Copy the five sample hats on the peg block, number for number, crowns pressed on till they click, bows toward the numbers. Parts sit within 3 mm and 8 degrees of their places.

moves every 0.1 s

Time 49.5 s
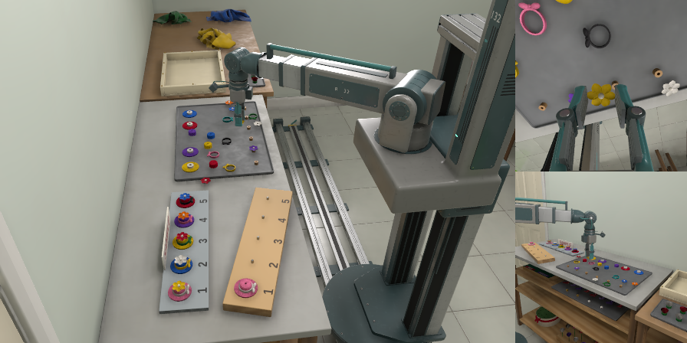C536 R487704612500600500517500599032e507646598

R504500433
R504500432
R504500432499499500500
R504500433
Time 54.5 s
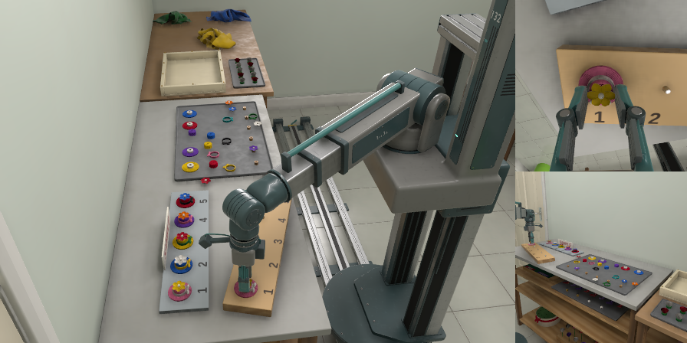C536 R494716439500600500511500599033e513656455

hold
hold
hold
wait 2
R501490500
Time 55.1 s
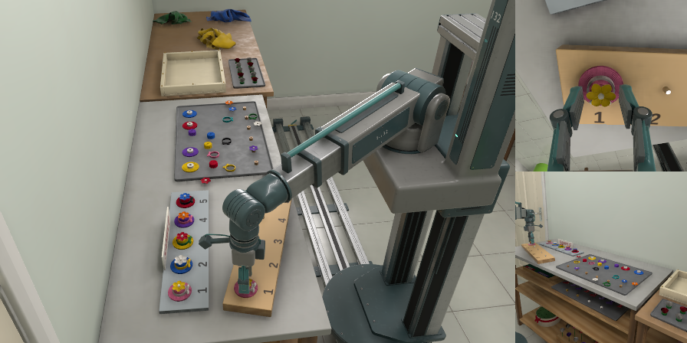C536 R494716439500600500510500599043e513656455

R500480503
R496476517
R490481534500501500492
R485488551
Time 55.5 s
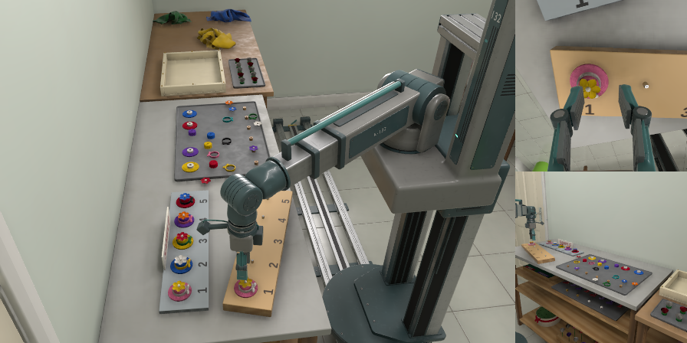C536 R492709446500600500511500599038e513650459

R483493561
R482497565
R482499566
R481500566501501500500
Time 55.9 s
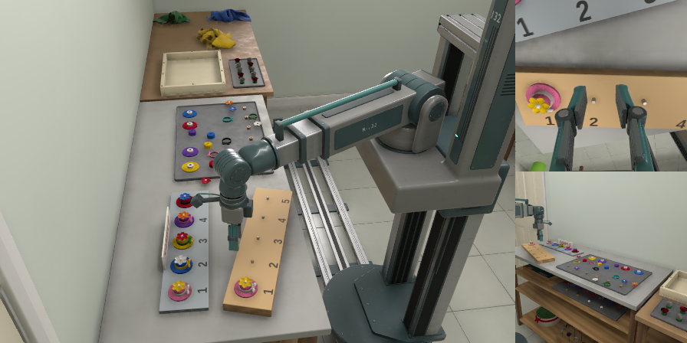C536 R486708469500600499511501599035e509649478

R481500566
R482500566
R482500566
R482500566
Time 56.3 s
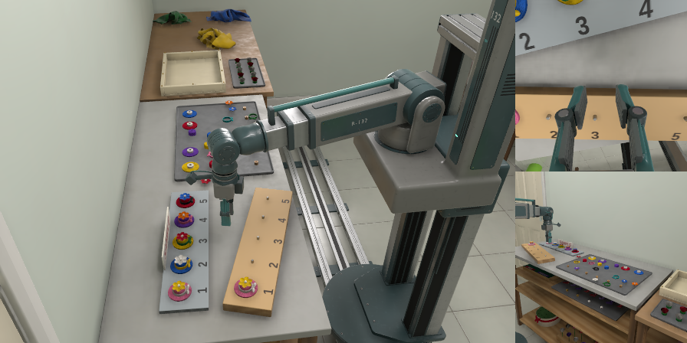C536 R480707492500600500512500599035e504649497

R481500566500501500500
R481500566
R481500566
R481500566
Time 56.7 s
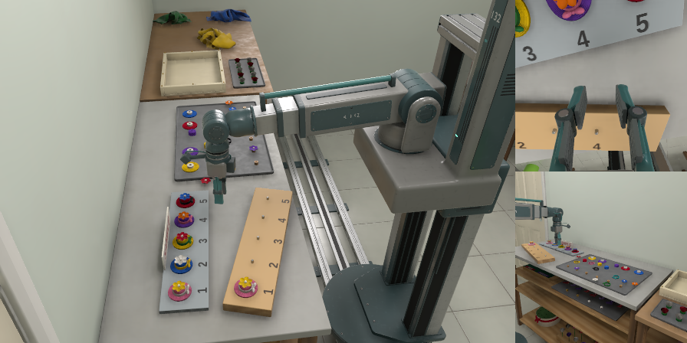C536 R474707515500600499513501599035e499649516

R482500566501501501500
R482500566
R482500566
R481500566501501500500
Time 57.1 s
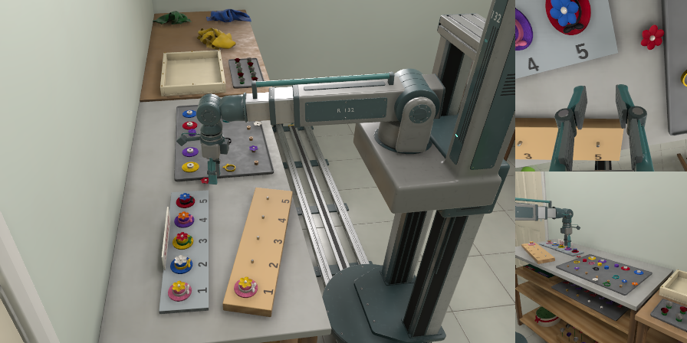C536 R468707538500600499514501599035e494649535

R481500566
R481500566
R481500566
R481500566501501500500
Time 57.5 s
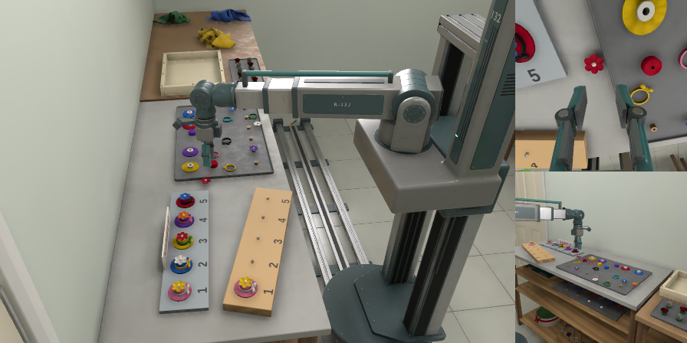C536 R462707561500600499514501599035e487649554

R481500566
R482500566
R482500566
R482500566
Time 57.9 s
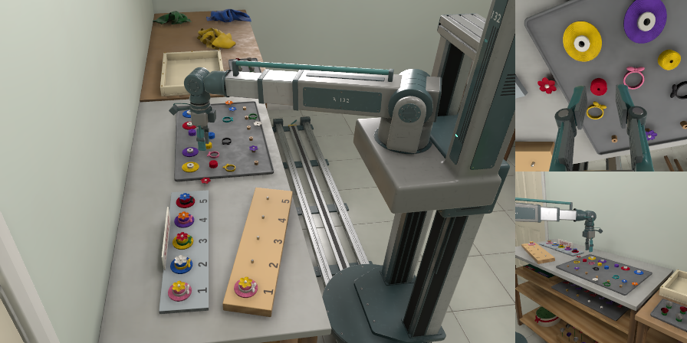C536 R456707584500600499515501599035e480649574

R481500566501501500500
R481500566
R481500566
R482500566
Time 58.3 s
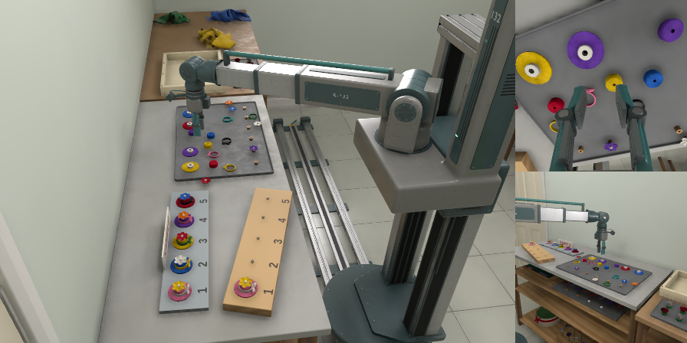C536 R450707607500600500516500599035e473649594

R482500566
R482501566500501500500
R481501566
R482504565
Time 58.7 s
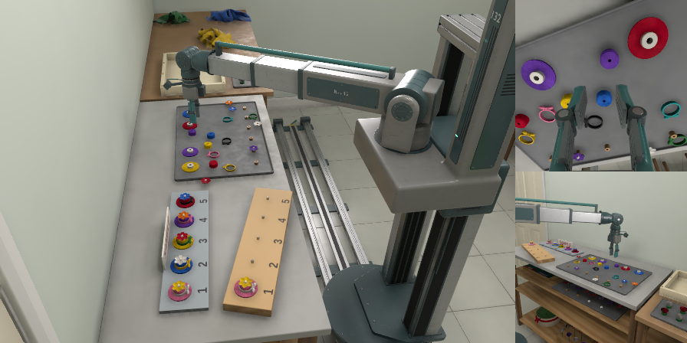C536 R443708630500600499517501599035e466649615

R482508565501501500500
R482512564
R482515564
R483514562
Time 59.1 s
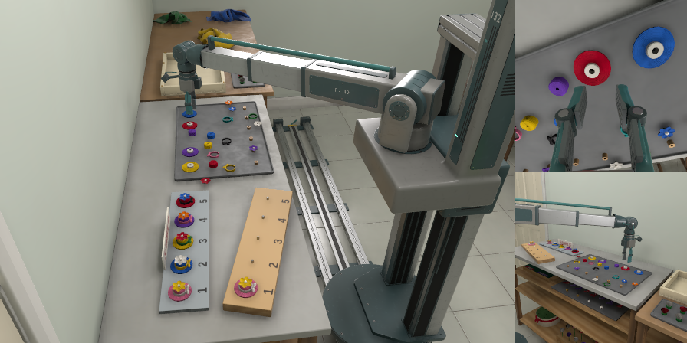C536 R438712653500600500518500598035e458652636

R484512557
R487507547
R490504536
R494501522
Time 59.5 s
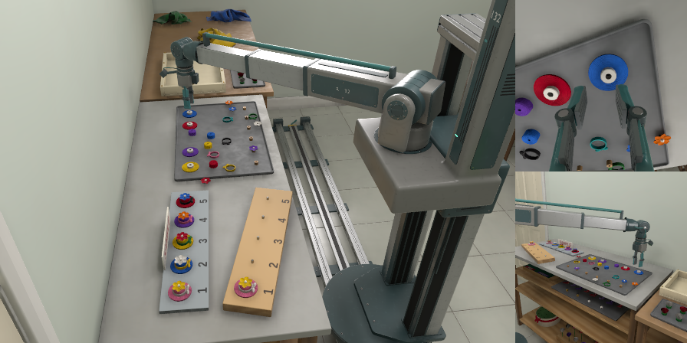C536 R433714669500600500518500598035e453655652

hold
R499500502
hold
R500500500500501500500
R500500500
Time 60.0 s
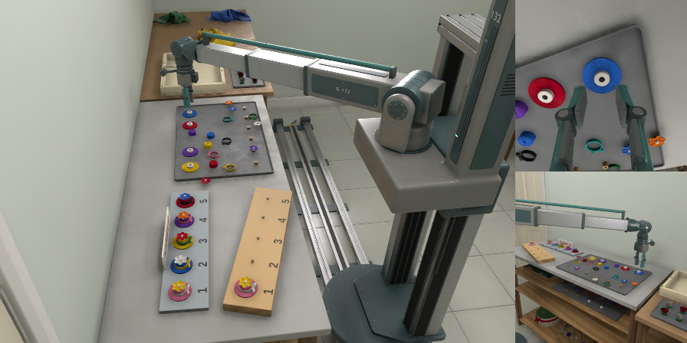C536 R433715670500600500518500598035e452656655

hold
R500501500
R500510500
R499520501
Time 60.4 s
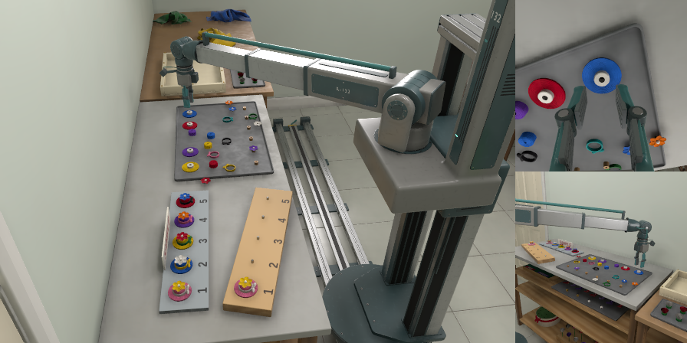C536 R433715670500600500518500598035e452656655

R499525501
R499524501
R500517500
R500510500
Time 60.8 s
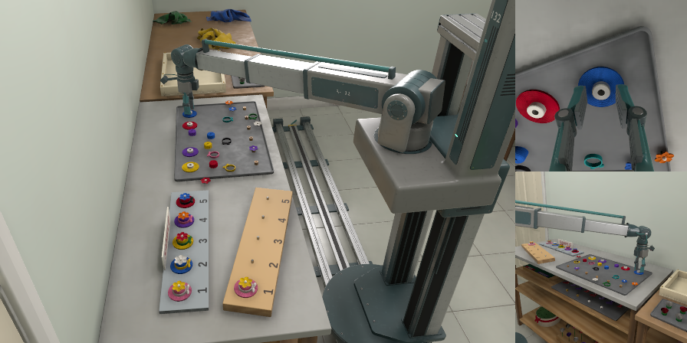C536 R433723671500600500518500598035e452663655

R500505500
hold
hold
R500500500500500500465
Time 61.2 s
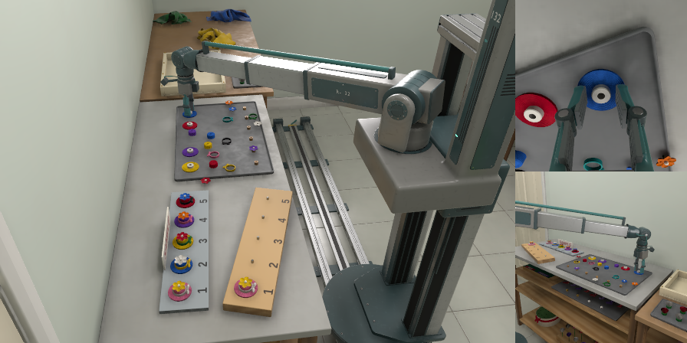C536 R433725671500600500518500598035e452664655

hold
hold
hold
hold
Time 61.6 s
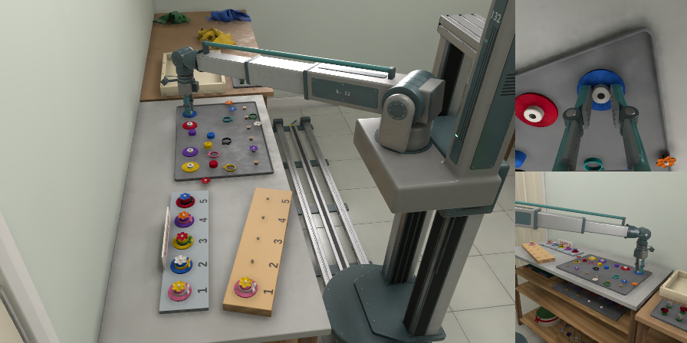C536 R433724671500600500518500598022e452664655

hold
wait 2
R500489500
R501478498
R503464492
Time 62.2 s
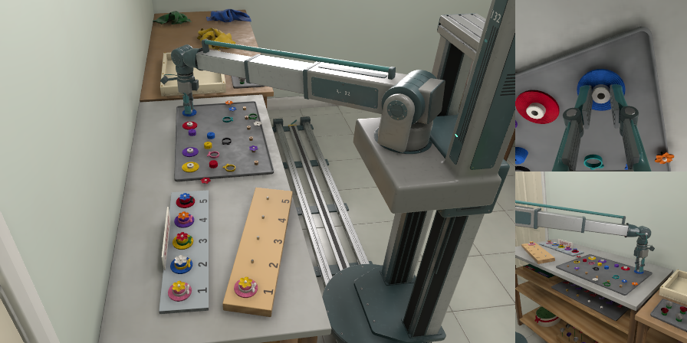C536 R433722671500600500518500598021e452662655

R506458482
R511459466
R515465452
R519476441
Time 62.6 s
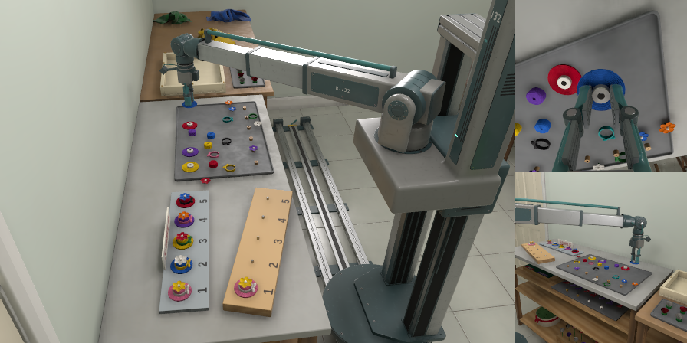C536 R436708661500600500518500598021e455650646

R520485436
R521493434
R521498433
R522500433
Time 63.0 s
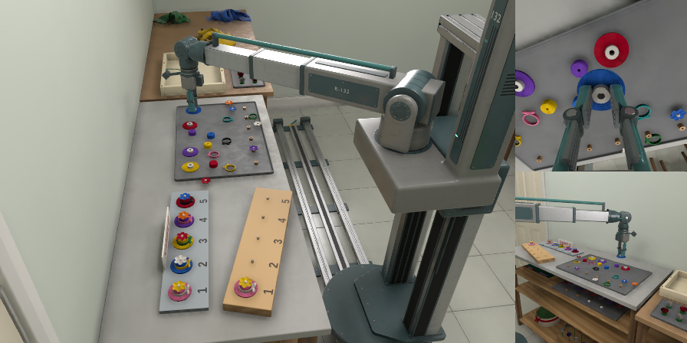C536 R443704638500600500518500598021e463646624

R521500433
R522500434
R521500433
R521500433
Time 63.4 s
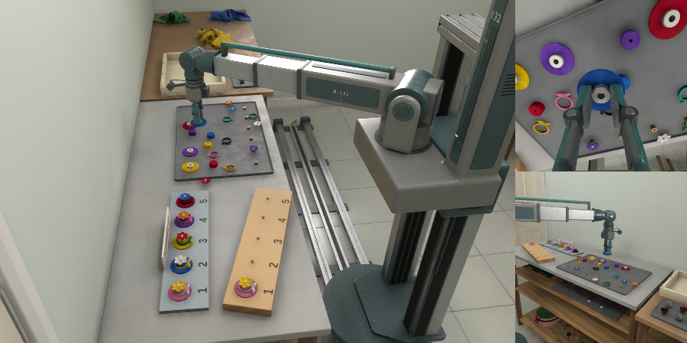C536 R450704615500600500519500598021e472646603

R521500433
R521500433
R522500434
R521500433
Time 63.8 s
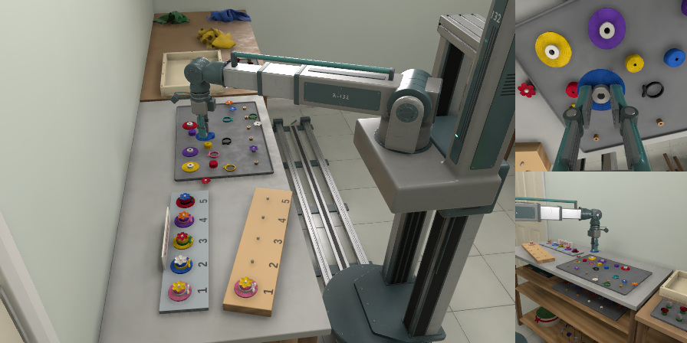C536 R457704591500600500518500598021e480646582

R521500433
R521500433
R522500434
R522500434
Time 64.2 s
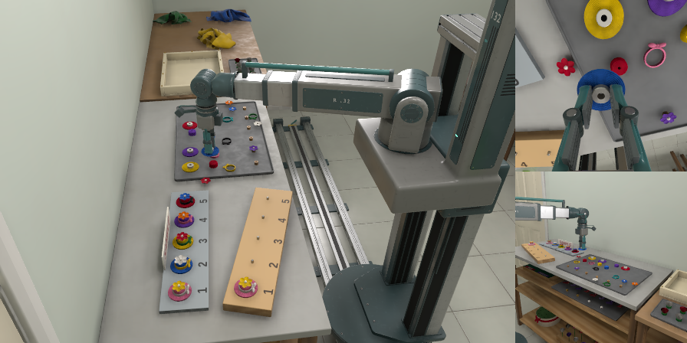C536 R464704568500600500518499598021e488646561

R521500433
R521500433
R521500433
R521500434
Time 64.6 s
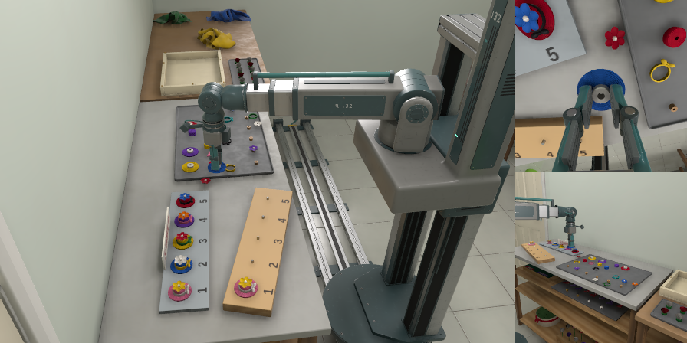C536 R471704544500600501518499598021e496646542

R521500433
R521500433
R521500433
R521500433
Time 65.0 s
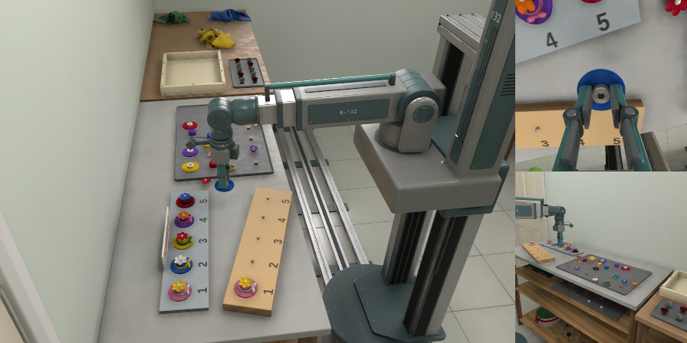C536 R478704521500600501519499598021e503646523

R521500434
R522500433
R522500433
R521500433
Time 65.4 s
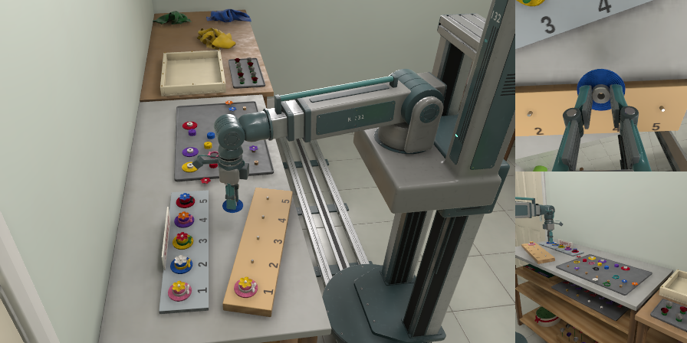C536 R485704498500600501519499598021e509646504

R521500434
R520500437
R518500441
R515500451
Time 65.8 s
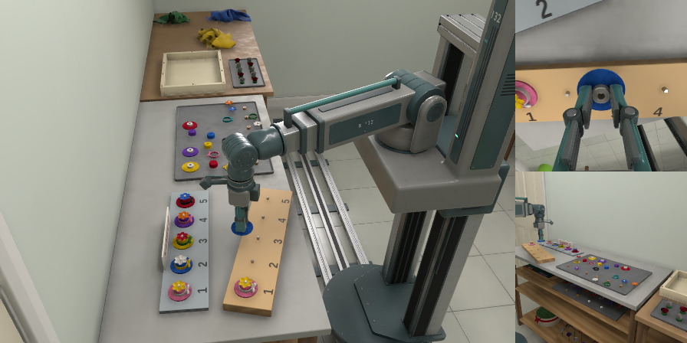C536 R492704475500600501519499598021e514646486

R511500462
R507500478
R503500490
hold
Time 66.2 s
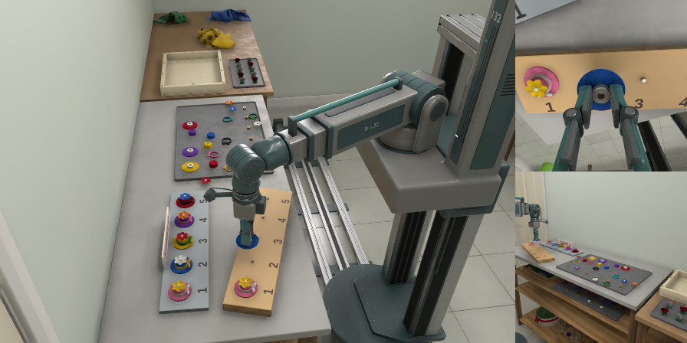C536 R495704465500600500518500598021e516646478

hold
hold
R504508495
R507516489
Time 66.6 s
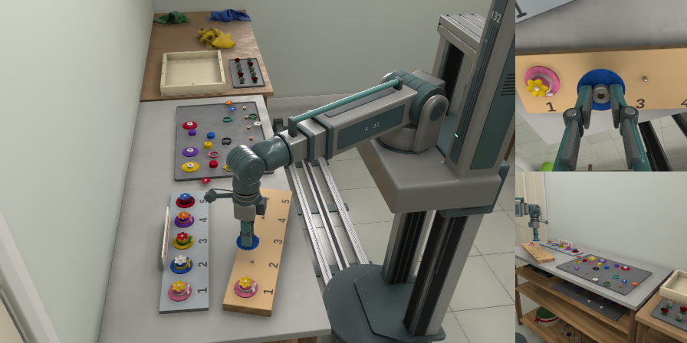C536 R496705465500600500518500598021e517646478

R509522487
R507523489
R505521493
R502520497
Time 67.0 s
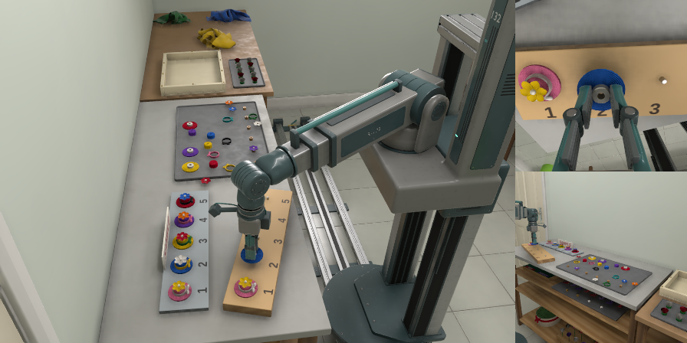C536 R498713461500600500518500598021e519652474

R501516499
R500513500
R500510500
R500508500
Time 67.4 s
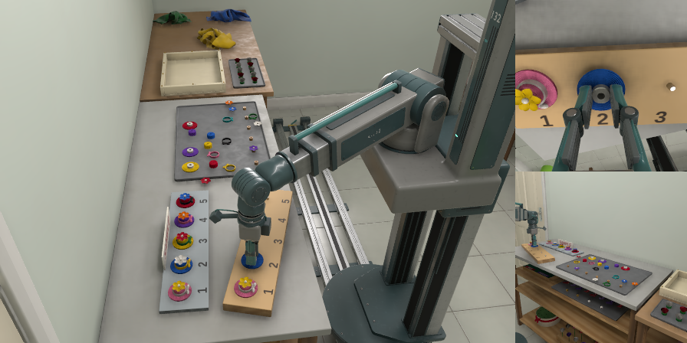C536 R498718461500600500518500598021e519656474

R500507500
R500505500
hold
hold
R500501500500500500510
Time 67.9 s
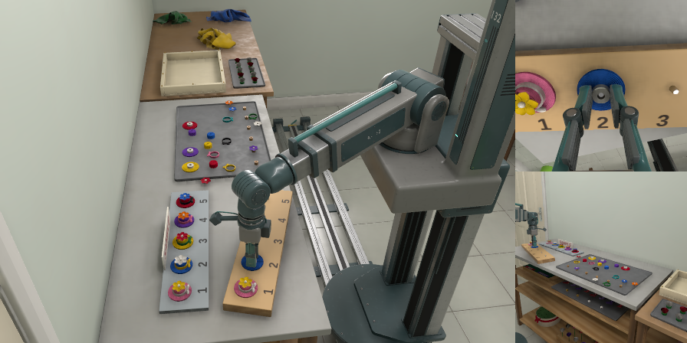C536 R498719461500600500518500598021e519658474

hold
hold
hold
hold
